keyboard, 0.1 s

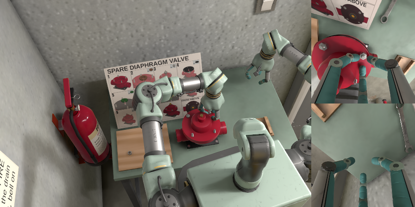R 357 1198 948, -11 99 1, -46 -7 89, 47, tips 0 -31 147, 27 16 146, -27 16 147. L 127 1178 745, 0 100 1, 60 0 80, 22, tips 0 19 147, 20 -7 147, -14 -10 146. Camera 1307, -8 82 57, 100 10 0

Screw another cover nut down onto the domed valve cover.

L> a2 w5 x2
